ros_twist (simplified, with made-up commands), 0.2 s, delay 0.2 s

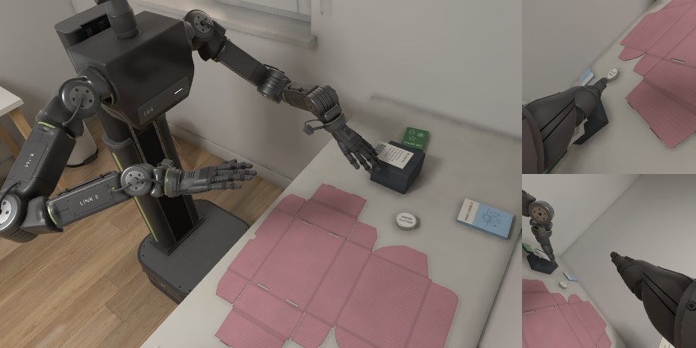R 505 -150 1035, 56 38 -74, 59 44 68, 23, tips 46 87 63, 22 120 82, 4 125 91, -15 122 81, -34 103 71. L 607 210 882, 0 0 -100, -100 0 0, 23, tips 46 -87 62, 22 -117 86, 4 -129 85, -14 -122 82, -34 -103 72. Base. Camera 954 -533 1665, -48 52 -71, 79 61 -9

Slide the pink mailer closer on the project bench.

right_twist: {linear: {x: -0.003, y: -0.001, z: 0.002}, angular: {x: 0.00, y: 0.00, z: 0.00}}
right_gripper: {position: 0.023}
right_thumb: {thumb_x: 0.000, thumb_y: 0.000, thumb_z: 0.000}
right_index: {index_x: 0.000, index_y: 0.000, index_z: 0.000}
right_middle: {middle_x: 0.000, middle_y: 0.000, middle_z: 0.000}
right_ring: {ring_x: 0.000, ring_y: 0.000, ring_z: 0.000}
right_little: {little_x: 0.000, little_y: 0.000, little_z: 0.000}
left_twist: {linear: {x: 0.000, y: 0.000, z: 0.000}, angular: {x: 0.00, y: 0.00, z: 0.00}}
left_gripper: {position: 0.024}
left_thumb: {thumb_x: 0.000, thumb_y: 0.000, thumb_z: 0.000}
left_index: {index_x: 0.001, index_y: -0.005, index_z: -0.005}
left_middle: {middle_x: 0.000, middle_y: 0.000, middle_z: 0.000}
left_ring: {ring_x: 0.000, ring_y: 0.000, ring_z: 0.000}
left_little: {little_x: 0.000, little_y: 0.000, little_z: 0.000}
cmd_vel: {linear: {x: 0.000, y: 0.000}, angular: {z: 0.00}}
